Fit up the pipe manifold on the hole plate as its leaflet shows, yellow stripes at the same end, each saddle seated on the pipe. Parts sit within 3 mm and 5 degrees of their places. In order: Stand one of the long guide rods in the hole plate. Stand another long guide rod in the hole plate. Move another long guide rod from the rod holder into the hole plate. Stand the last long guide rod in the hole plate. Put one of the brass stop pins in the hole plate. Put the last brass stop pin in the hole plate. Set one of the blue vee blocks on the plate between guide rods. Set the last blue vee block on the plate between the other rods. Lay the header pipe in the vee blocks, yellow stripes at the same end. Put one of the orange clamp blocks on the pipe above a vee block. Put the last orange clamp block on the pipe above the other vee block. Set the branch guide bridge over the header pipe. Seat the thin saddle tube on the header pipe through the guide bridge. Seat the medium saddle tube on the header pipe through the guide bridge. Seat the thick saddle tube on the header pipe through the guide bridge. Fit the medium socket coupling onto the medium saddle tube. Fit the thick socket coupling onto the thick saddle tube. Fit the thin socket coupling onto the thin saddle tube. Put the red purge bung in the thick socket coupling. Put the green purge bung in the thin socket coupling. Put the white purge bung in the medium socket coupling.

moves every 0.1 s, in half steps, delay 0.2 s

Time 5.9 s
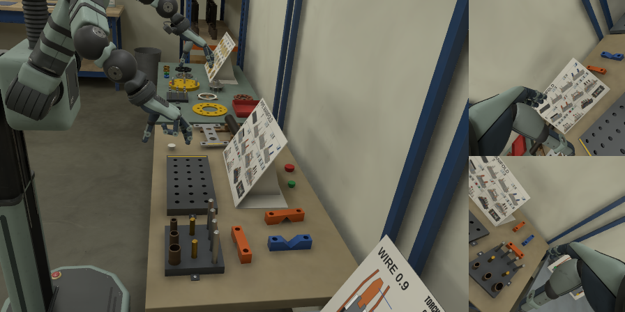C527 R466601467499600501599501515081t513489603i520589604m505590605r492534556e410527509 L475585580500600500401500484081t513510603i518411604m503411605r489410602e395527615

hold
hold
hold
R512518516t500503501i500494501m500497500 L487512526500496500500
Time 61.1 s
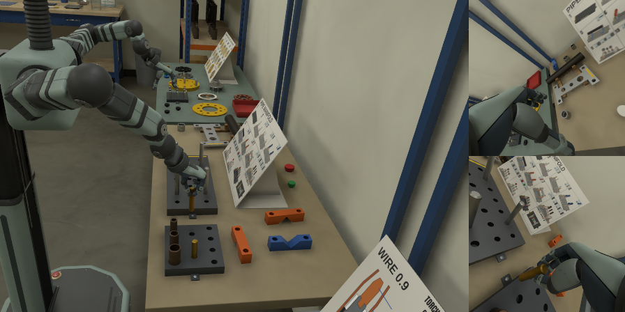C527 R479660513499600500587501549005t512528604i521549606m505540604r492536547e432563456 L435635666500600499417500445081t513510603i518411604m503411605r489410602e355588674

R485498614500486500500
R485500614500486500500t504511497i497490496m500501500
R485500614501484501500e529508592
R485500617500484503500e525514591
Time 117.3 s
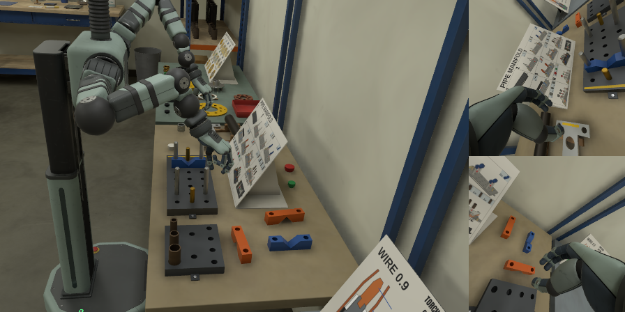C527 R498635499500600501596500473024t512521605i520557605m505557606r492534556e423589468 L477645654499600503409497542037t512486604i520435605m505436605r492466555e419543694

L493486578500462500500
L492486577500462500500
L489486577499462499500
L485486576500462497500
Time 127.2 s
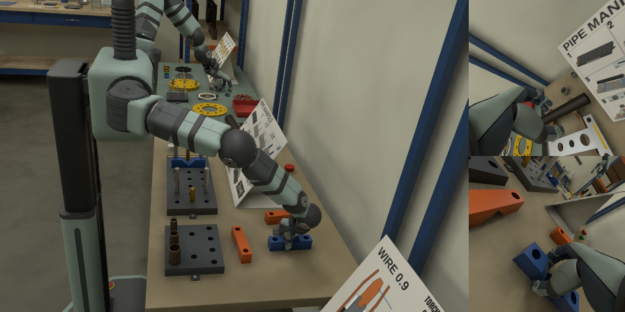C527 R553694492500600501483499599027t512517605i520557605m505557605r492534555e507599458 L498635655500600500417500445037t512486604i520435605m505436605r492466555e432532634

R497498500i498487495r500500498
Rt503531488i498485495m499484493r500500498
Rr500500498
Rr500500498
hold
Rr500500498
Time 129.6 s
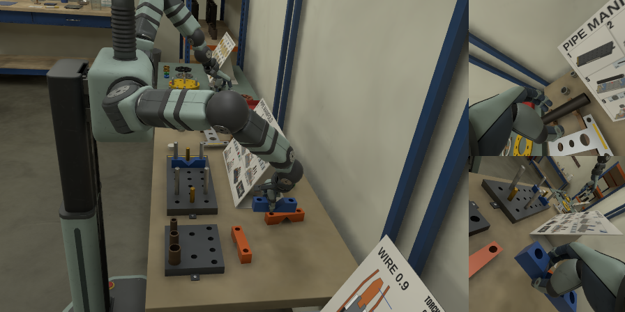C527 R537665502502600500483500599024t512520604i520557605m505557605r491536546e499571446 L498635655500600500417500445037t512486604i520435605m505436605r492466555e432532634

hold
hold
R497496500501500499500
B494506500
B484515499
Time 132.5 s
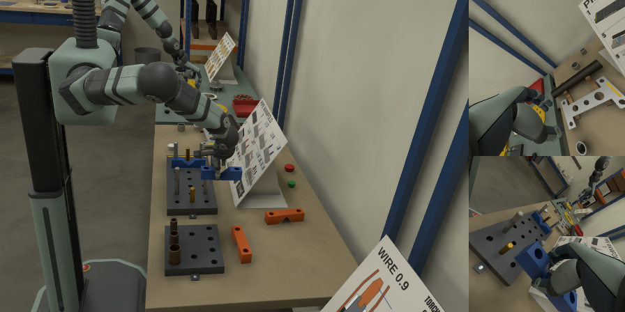C527 R490656533503600501485500599024t512520604i520557605m505557605r491536546e459564467 L463635679500600500416500445037t512486604i520435605m505436605r492466555e398532658

R422502553500500497500
R432502544501500499500e509504508
R448500533501500499500
R471500517
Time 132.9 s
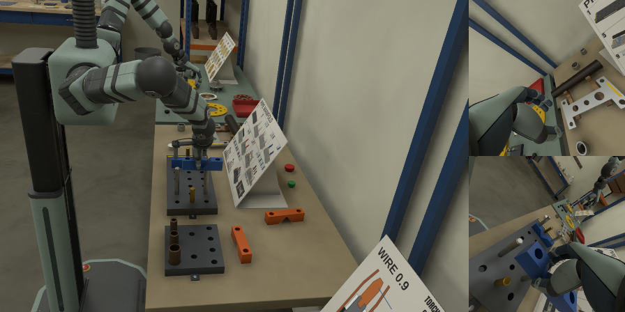C527 R475657544505600500485500599024t512520604i520557605m505557605r491536546e460563469 L464635679500600500416500445037t512486604i520435605m505436605r492466555e398532658

hold
hold
hold
R497496497
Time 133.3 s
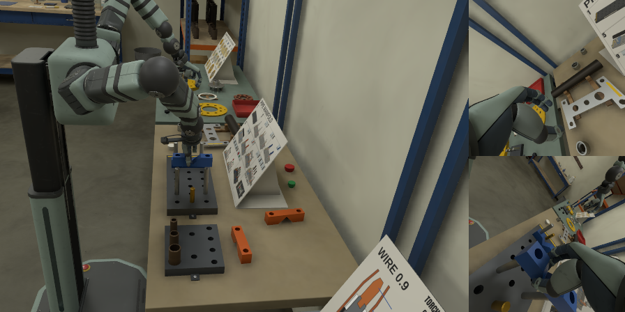C527 R472657546505600501485500599024t512520604i520557605m505557605r491536546e460564470 L464635679500600500416500446037t512486604i520435605m505436605r492466555e398532659

R496498499
R497500500501498499500
R499506501501496496500
R499512499
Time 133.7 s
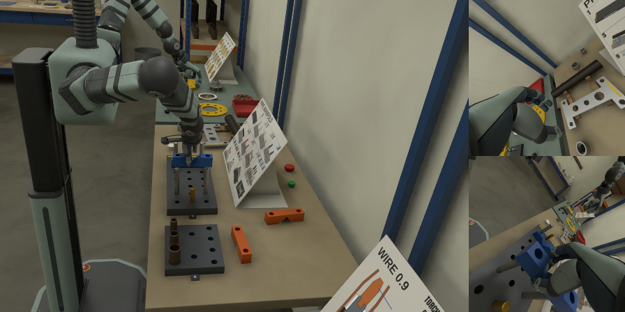C527 R471657546505600501485500599024t512520604i520557605m505557605r491536546e460564470 L464635679500600500416500446037t512486604i520435605m505436605r492466555e398532659

R499516499
R497516500
R497516500
R497528497
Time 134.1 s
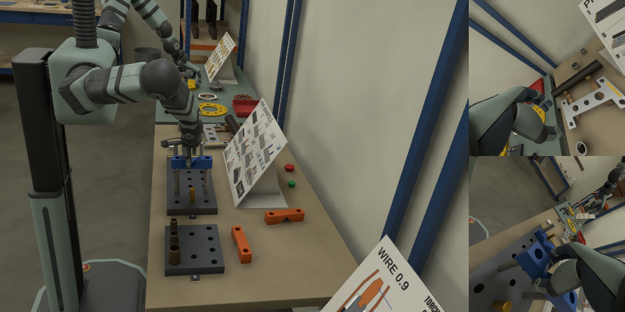C527 R472660546507600501483500599024t512520604i520557605m505557605r491536546e462566471 L464635679500600500416500445037t512486604i520435605m505436605r492466555e398532659

R499542499
R497560500
R499568499
R497572497
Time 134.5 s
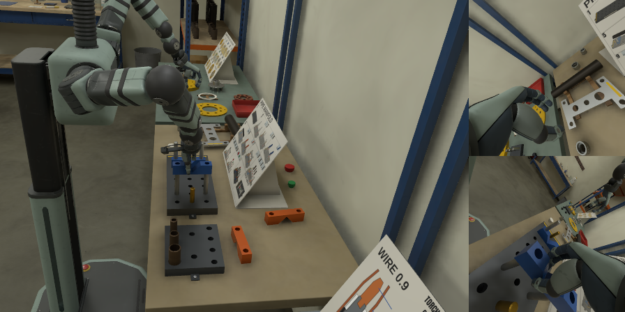C527 R471668547507600501483500599024t512520604i520557605m505557605r491536546e465572473 L463635679500600500416500445037t512486604i520435605m505436605r492466555e398532659

R496570499
R496560499
R497544500
R499522499
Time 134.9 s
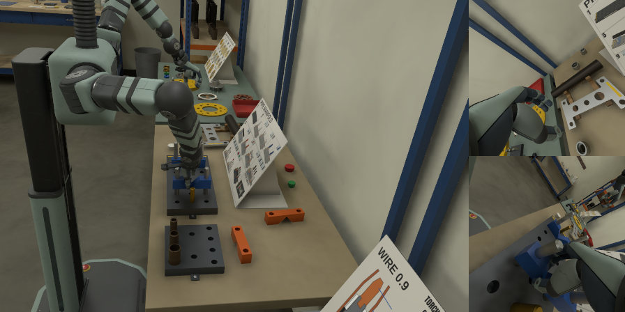C527 R471683547506600501484500599024t512520604i520557605m505557605r491536546e469582477 L464635679500600500416500445037t512486604i520435605m505436605r492466555e398532659

hold
hold
hold
R499498499m499485494
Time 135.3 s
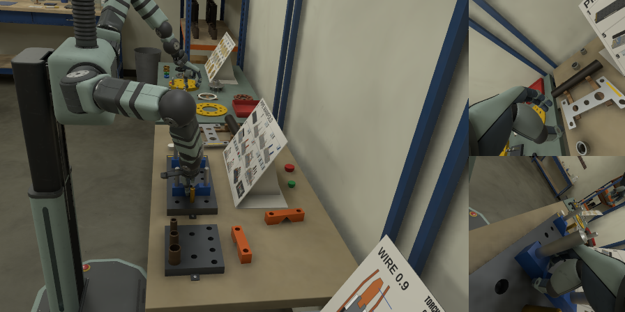C527 R471687547507600502484499599024t512520604i520557605m505557605r491536546e470585478 L463635679500600500416500446037t512486604i520435605m505436605r492466555e398532659

hold
hold
hold
R499498499
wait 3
Rt503529489i498486496 Lt500501500m500499500
Rt501515496i499493498m500493498 Lt500504500i500496500m500495500
Rt500499500i501500500m500499500 Lt500508500i500493500m500492500
Ri500501500m500501500 Lt500510500i500490500m500491500
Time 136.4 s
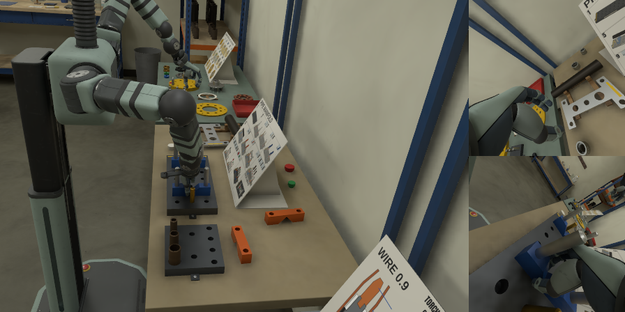C527 R471687547507600502484499599025t512520604i520557605m505557606r491536546e470584478 L464635679500600500416500445040t512487604i520435605m505434605r492466555e398532659

hold
Rt500500499i500501500m500501500
Rt500499500i500501500m500501500
Rt500495500i500505500m500505500r500500501 Lm500499500
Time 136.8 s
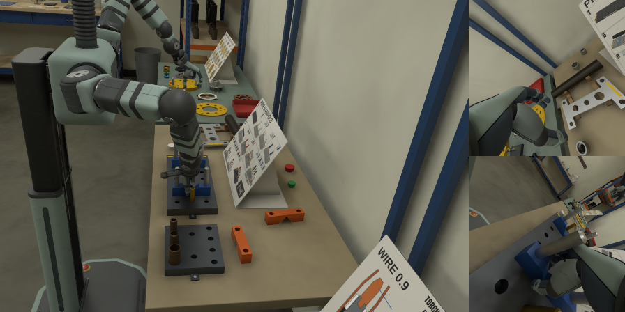C527 R472687547507600502484499599029t512517604i520559605m505559606r491536546e470584478 L464635679500600500416500446059t512496604i520425605m506426605r492466555e398532659

Ri500506500m500505499r500499504
Rt500497500i500504500r500499505
Rt501500500i500501500r501499505
R499486499t500501500r501499504 L511506502500502500500e525504496
R499462499t500501500m501500500r500499504 L534520504500506500500e555512496
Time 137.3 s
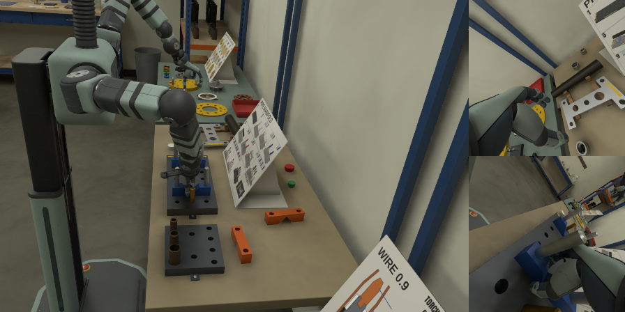C527 R472687547507600502484499599038t512513604i520564605m505564605r491535551e470584478 L464635679500600500416500445059t512497604i520425605m506425605r492466555e398532659

R500434500 L560536509500512500500e573530510
R500412500 L578548512500516500500
R499400501 L586554516500516500500
R497396500 L588554516501516499500
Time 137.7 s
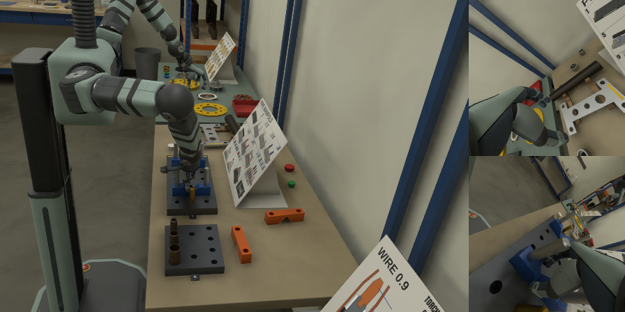C527 R472675547507600502484499599037t512514604i520564605m506564605r491534555e467575475 L475642681499600500412499452059t512497604i520425605m506425605r492466555e411537660

R500410489499508501500 L588552513500518497500
R506430470500522503500 L588552513500518497500
R509454454500532503500 L588554513501516499500
R512470446501536501500 L587558512501516499500
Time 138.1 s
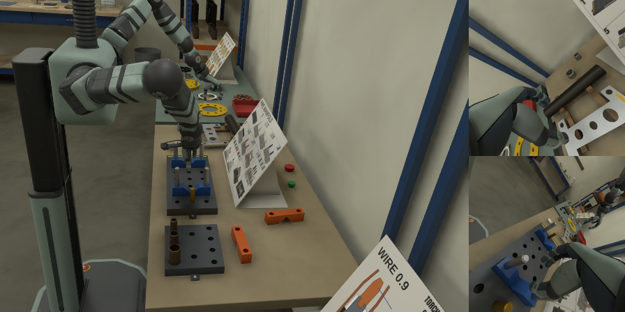C527 R472657544507600501490500600037t512514604i520564605m506564605r491534555e458562468 L494654685500600500407500463059t512497604i520425605m506425605r492466555e426551663

R513482444500538500500e452508445 L581562509500516497500
R513486444499538501500 L575570510499516499500
R513486447500538503500 L557570509500512500500
R513486447501538501500 L534566507501506499500
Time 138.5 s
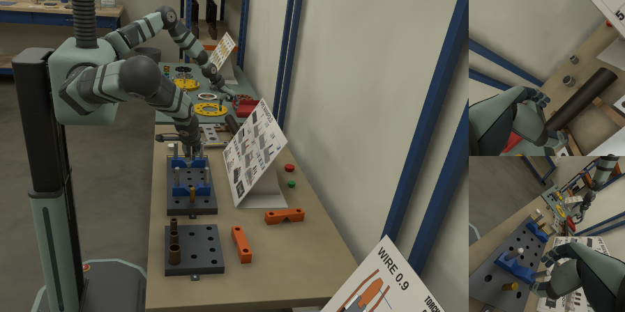C527 R475652533506600499517500599037t512514604i520564605m506564605r491534555e448563456 L511667688500600499404499474059t512497604i520425605m506425605r492466555e440570663

R512486446500540500500 L514544502
R510486444499538501500
R513484444499538501500 L499500499
R513486444500538500500
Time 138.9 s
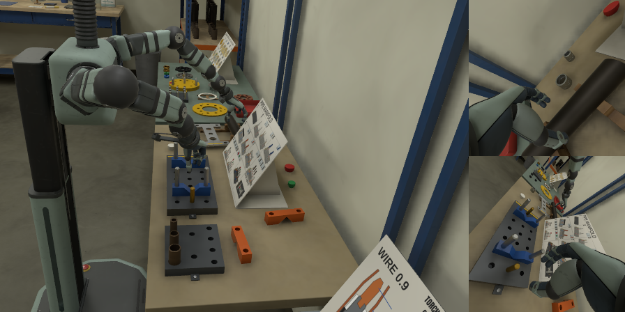C527 R478649524505600499541499591037t512514604i520564605m506564605r491534555e436566447 L516677689500600500403500476059t512497604i520425605m506425605r492466555e444582661

R513486447500540500500e456534471
R513486447501538501500e458556469
R513486447500538503500e463570472
R512486446500538503500e471578479
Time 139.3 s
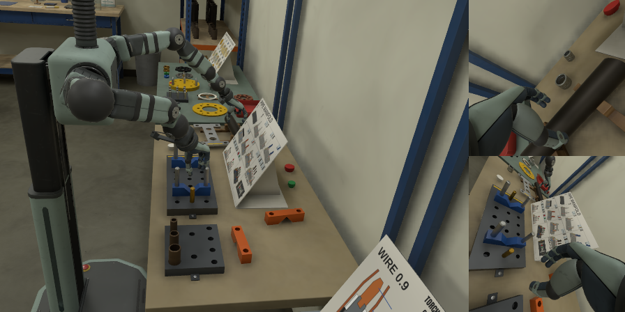C527 R482647513503600498564499576037t512514604i520564605m506564605r491534555e426575440 L516677689500600500403500476059t512497604i520425605m506425605r492466555e444582661

R510486444500540500500
R512484443500540500500
R512484446500538500500
R513486447499538501500e493508499 Le501506499
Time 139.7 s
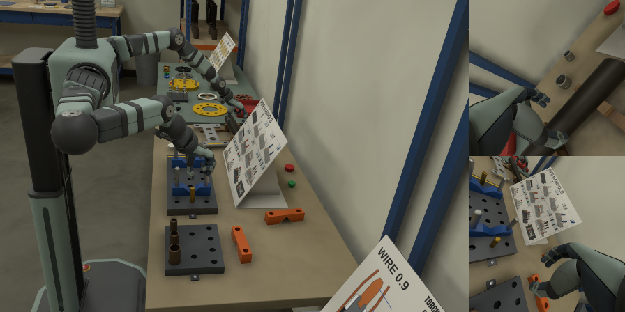C527 R485643500502600499585499553037t512514604i520564605m506564605r491534555e420591437 L516677689500600500403500476059t512497604i520425605m506425605r492466555e444582661

R513486447499538501500e496492496
R511486447500538500500e497486497
R513484447500538500500e496492499
R511488447501538501500
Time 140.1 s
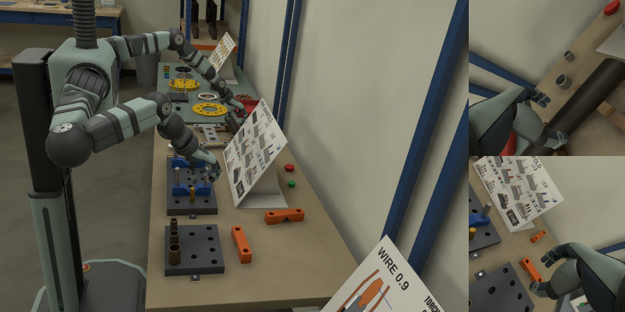C527 R489640489501600499596499527037t512514604i520564605m506564605r491534555e418593436 L516677689500600500403500476059t512497604i520425605m506425605r492466555e444582661

R515484446501540499500
R513484447500540500500
R513484447500538500500
R512486449500538500500
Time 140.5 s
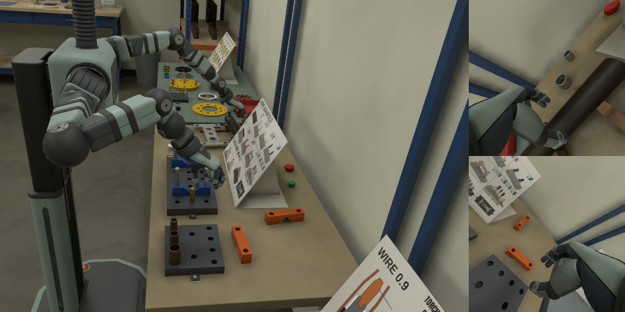C527 R492638479500600500600500503037t512514604i520564605m506564605r491534555e418593436 L516677689500600500403500476059t512497604i520425605m506425605r492466555e444582661

R509488451500534500500
R508488461500528500500
R505492474500518500500
R501496490500508500500
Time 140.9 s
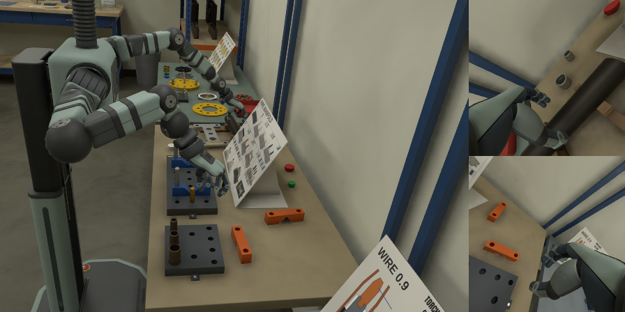C527 R495636468500600500597500475037t512514604i520564605m506564605r491534555e420590437 L516677689500600500403500476059t512497604i520425605m506425605r492466555e444582661

hold
R497498500
hold
L497512500
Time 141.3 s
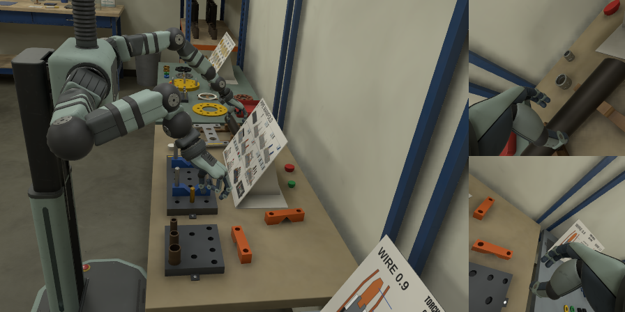C527 R495635466500600500596500472037t512514604i520564605m506564605r491534555e420589437 L516677689500600500403500476059t512497604i520425605m506425605r492466555e444582661

L499534501
L499552501
L497556500t500499500i500502500
L497544500t500496500i500505500m500504500
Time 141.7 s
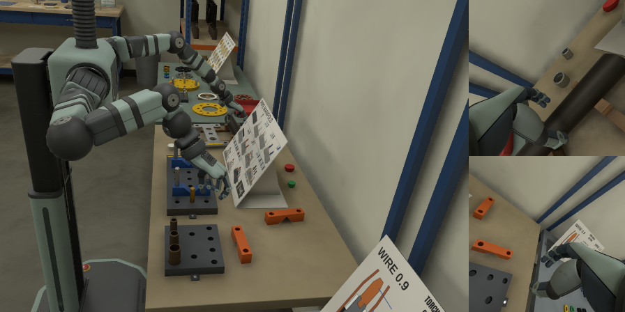C527 R495635466500600501596500472037t512514604i520564605m506564605r491534555e420589437 L516683689500600500403500476059t512497604i520425605m506425605r492466555e445588661

L497522500t500494500i500506500m500505500
L497506500i500506500m500505500
Lt500495500i500506500m500505500
Lt500495500i500505500m500505500
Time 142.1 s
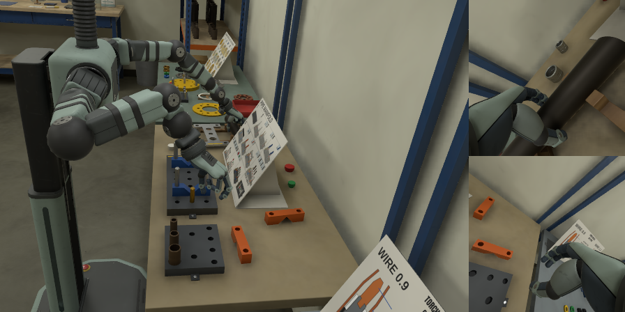C527 R495635466500600500596500472037t512514604i520564605m506564605r491534555e420589437 L516689690500600500403500476049t512492604i520431605m506429605r492466555e445594660

Lt500501500i500505500m500505500
Lt500501500i500499500m500505500
Lt501491499i500504500m500504499
Lt502473495i499511498m499510497r500500499
Lt504461488i498519496m499517494r500500498
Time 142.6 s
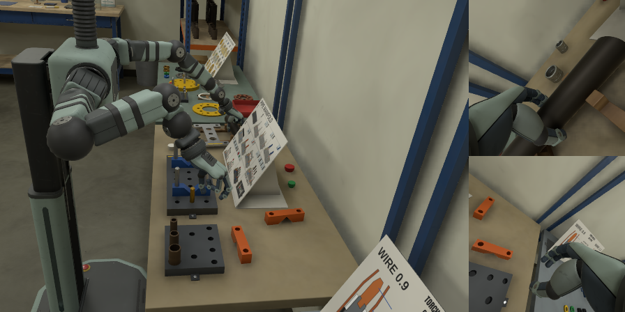C527 R495635466500600501596500472037t512514604i520564605m506564605r491534555e420589437 L516689690500600500403500476044t512491604i520434605m506434606r492466555e445594660

Lt504460486i498520495m499518493r500500498
Lt504459485i498522495m500520493r500500498
Lr500500498
Lr500500498
Lr500500498
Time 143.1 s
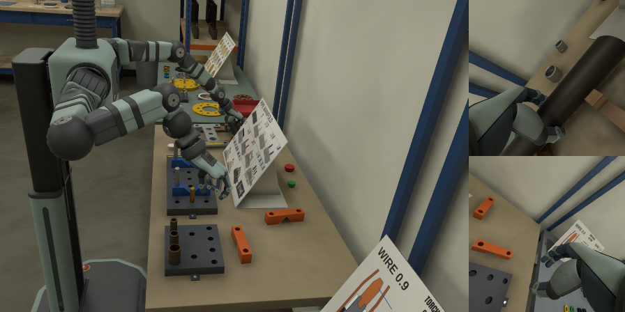C527 R495635466500600500596500472037t512514604i520564605m506564605r491534555e420589437 L516690690500600500403500476040t513488604i520436605m506435605r492465552e445594660

hold
Lr500499498
L499496499
hold
Lr500499498
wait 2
L496460499
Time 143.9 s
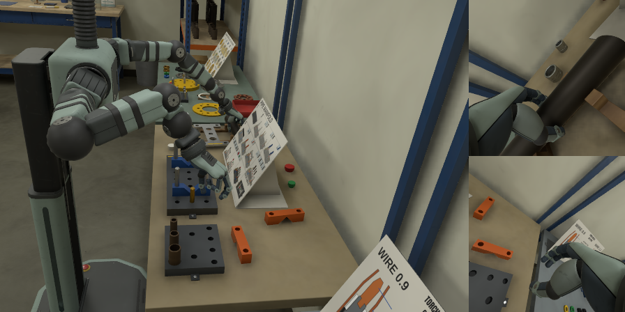C527 R495635466500600500596500472037t512514604i520564605m506564605r491534555e420589437 L516690690500600500403500476040t513487604i520435605m506435605r491464547e445594660

L496426499
L500392500
L497376497
L496368496
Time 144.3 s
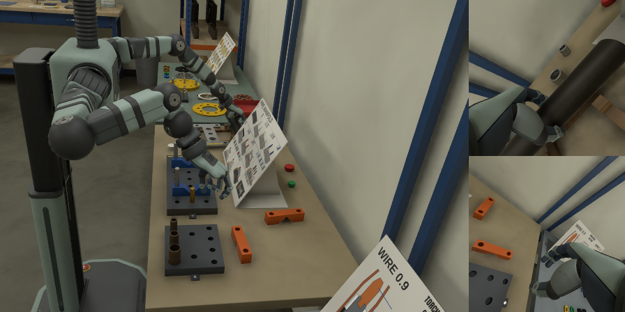C527 R496635467500600500596500472037t512514604i520564605m506564605r491534555e420590437 L516679689500600500403500476040t513488604i520435606m506435605r491463547e444583661

L493370493
L491374489
L488374484
L481378474
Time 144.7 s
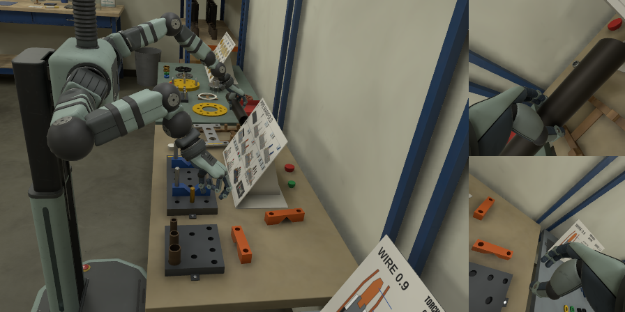C527 R495635467500600500596500472037t512514604i520564605m506564605r491534555e420590437 L515655688500600500403500476040t513488604i520435606m506435605r491463547e438563661

L473386461500502500500
L458408442497502500500e453428484
L446440426497504500500
L440480412
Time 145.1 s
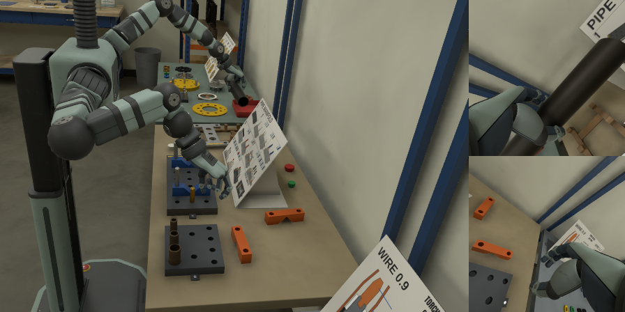C527 R495635467500600500596500472037t512514604i520564605m506564605r491534555e420589437 L510634681500600499403500477040t513488604i520435606m506435605r491463547e428546657

L441510408499504499500
L445528403
L451528400497504500500
L455524396
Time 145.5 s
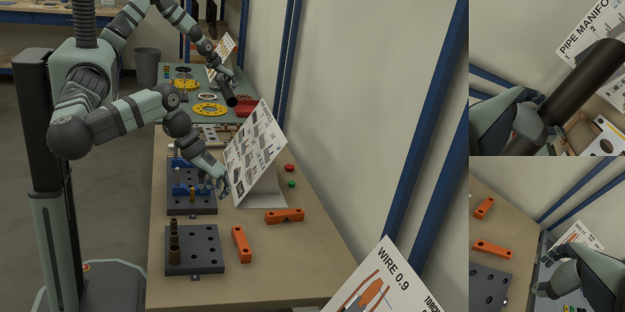C527 R495635466500600500596500472037t512514604i520564605m506564605r491534555e420589437 L498635662501600498402500479040t513488604i520435606m506435605r491463547e422537652

L456522394
L457522393497502500500
L460522393497504500500
L463520393
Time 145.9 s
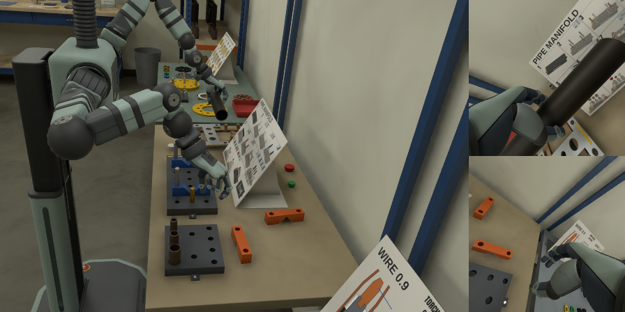C527 R495635466500600500596500472037t512514604i520564605m506564605r491534555e420589437 L489642637501600497402500481040t513488604i520435606m506435605r491463547e426534644

L464520394499502501500
L466520392497502500500
L467518391
L467518391499502499500
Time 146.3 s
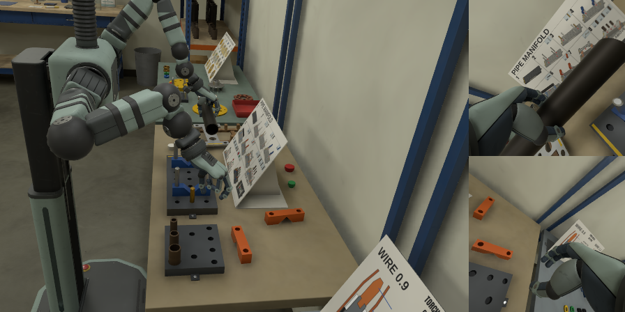C527 R495635466500600500596500472037t512514604i520564605m506564605r491534555e420589437 L483647617500600496401500483040t513488604i520435606m506435605r491463547e434534628

L469518389
L470520394499502501500e516526400
L470522396e523538431
L470532399497502500500e538556450
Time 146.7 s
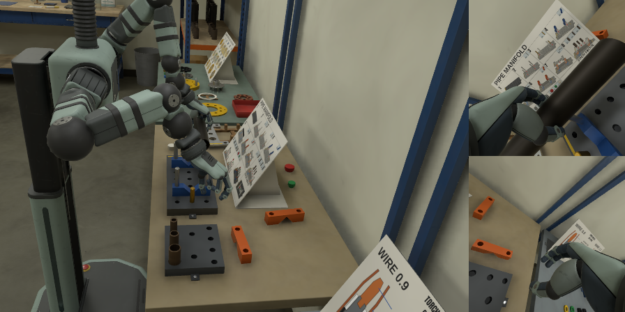C527 R495635466500600501596500472037t512514604i520564605m506564605r491534555e420589437 L477653591500600496401499485040t513488604i520435606m506435605r491463547e439537604

L475542406e545574457
L483550433e548584474
L489548462499500499500e545580492
L492528485e528552499
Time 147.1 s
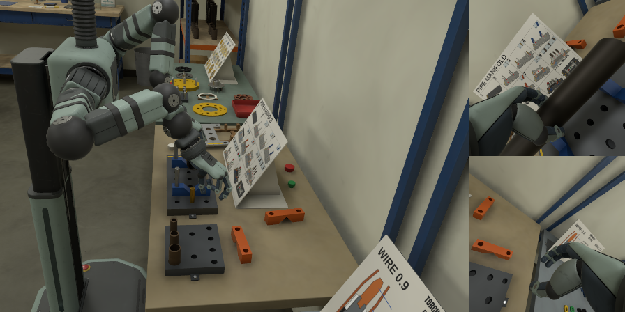C527 R495635466500600501596500472037t512514604i520564605m506564605r491534555e420589437 L473662575500600495401499486040t513488604i520435606m506435605r492463547e447551595

L494506497
hold
hold
hold
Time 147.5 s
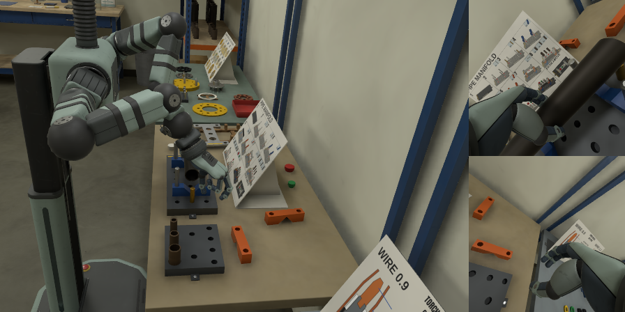C527 R495635466500600501596500472037t512514604i520564605m506564605r491534555e420589437 L472666573500600495401500486040t513488604i520435606m506435605r492463547e451557595

hold
hold
hold
L496494504
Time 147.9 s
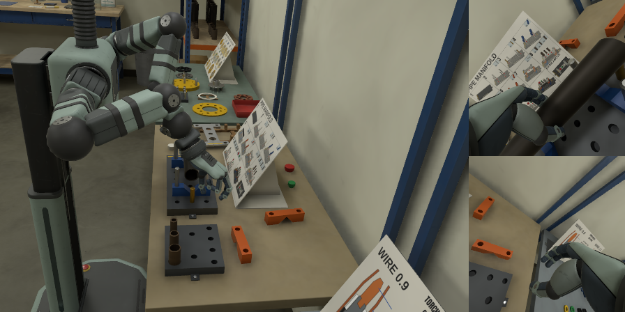C527 R495635466500600501596500472037t512514604i520564605m506564605r491534555e420589437 L473666572500600495401500486040t513488604i520435606m506435605r492463547e451557595

L497494506
hold
hold
hold
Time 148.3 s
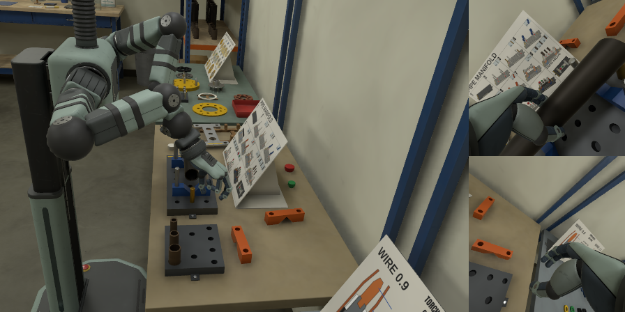C527 R495635466500600501596500472037t512514604i520564605m506564605r491534555e420589437 L473666573501600495401500486040t513488604i520435606m506435605r492463547e451557596

L497498500500498500500e503510503
L496502499e506518500
L496510499500498500500e510530501
L497516500e513532504
L497518503e515534511
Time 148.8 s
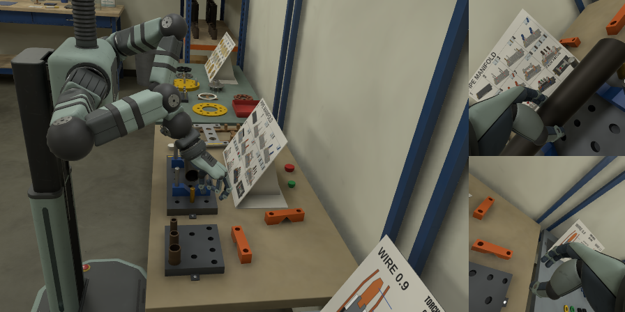C527 R495635466500600501596500472037t512514604i520564605m506564605r491534555e420589437 L473668573501600495401500485040t513488604i520435606m506435605r491463547e453561596

L499514504e513532512
L497522503e516542515
L497532500e519554515
L497534500e519560520
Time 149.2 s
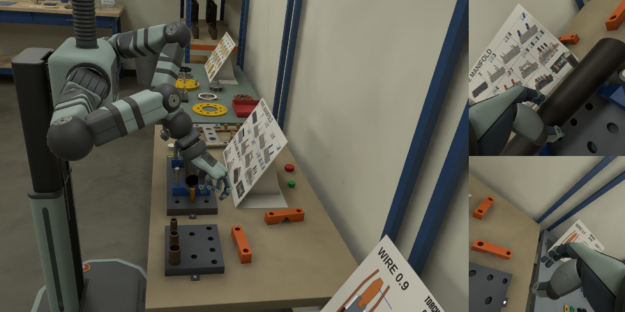C527 R495635466500600501596500472037t512514604i520564605m506564605r491534555e420589437 L473673573500600496401500484040t513488604i520435606m506435605r491463547e456568598

L499530501e515552519
L497516503e507532510
Le503512503
L496496502
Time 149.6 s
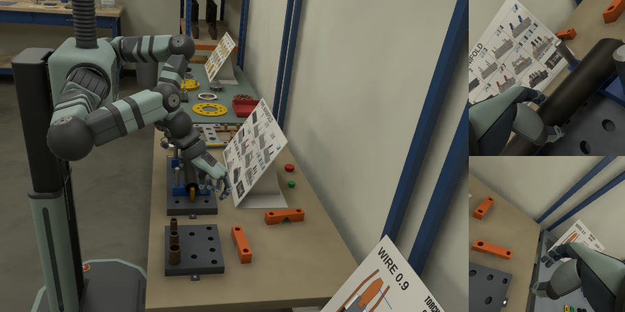C527 R495635466500600501596500472037t512514604i520564605m506564605r491534555e420589437 L473681573500600496401500484040t513488604i520436606m506435605r491463547e459578601

hold
hold
L497494503
hold
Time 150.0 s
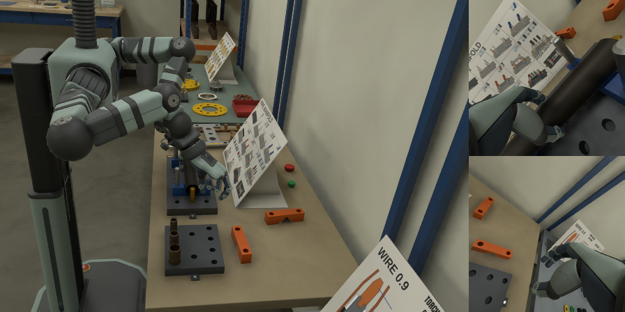C527 R495635466500600501596500472037t512514604i520564605m506564605r491534555e420589437 L473681573500600496401500484040t513488604i520436606m506435605r491463547e459578601

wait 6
Rm500501500 Lt504460486i498520494m498519494
Rt500498500i500502500m500502500 L496498502t502480496i499510498m499509498
Lt500501500i500500501m501500500
L496498502500500500500i500499500m501500500
Lm501500500
Lt500500499i500500499m500500499
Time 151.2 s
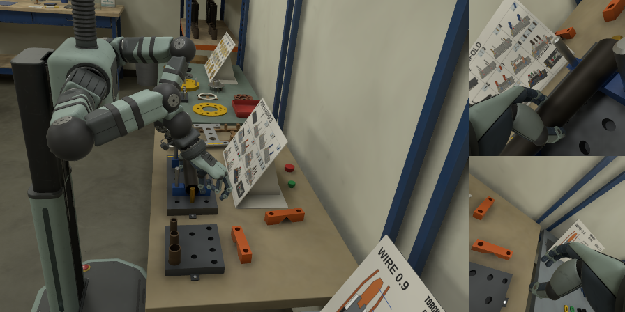C527 R495635466500600501596500472041t512513604i520566605m506566605r491534555e420589437 L473681573501600496401500484045t513491604i520433606m506433606r491463547e459578602

Lt500501500i500499500m500499500
Lt500504500i500495500m500495500r500500501
Lt500507500i499492500m499491500r500502503
Lt500505500r500504505
L499500501t500501500i500498500m499497500r500502505
R506510508499496499500 L499488501m500501500r500501505
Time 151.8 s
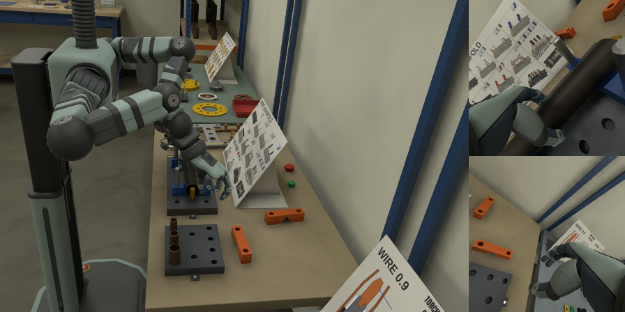C527 R495635466500600501596500472041t512513604i520566605m506566605r491534555e420589437 L473681573500600496401500484056t513495604i520427606m506427605r492465549e459578601

R518530519499488499500 L499468501m500502500r500500506
R531552531500478500500 L499442501t500499500i500501500
R543568539500472500500 L497422503r500499501
R547576543499468499500 L501416514500498500500
